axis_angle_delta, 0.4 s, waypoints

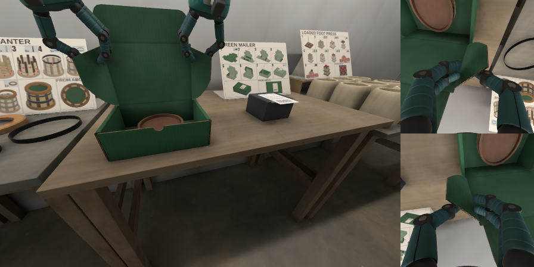R 602 -128 984, 37 14 -92, -1 99 14, 18, tips 0 -17 140, 12 18 142, -12 20 143. L 601 126 983, 37 -14 -92, 0 99 -15, 20, tips 0 17 141, 12 -18 143, -12 -20 144. Base. Head -15 31. Camera 191 -23 994, 83 -22 -52, -26 -97 0

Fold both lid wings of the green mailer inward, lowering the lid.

right position: -1.0 0.7 0.3; rotation: 0.36 0.15 -0.92 17.6; gripper: 4.4; thumb: 0.0 -1.4 0.5; index: 0.0 1.2 0.4; middle: 0.0 1.1 0.3
left position: -0.9 -0.8 0.3; rotation: -0.36 0.15 0.92 17.5; gripper: 4.4; thumb: 0.0 1.4 0.5; index: 0.0 -1.2 0.3; middle: 0.0 -1.0 0.3
base: 0.0 0.0 0.0
head: 0.1 0.0
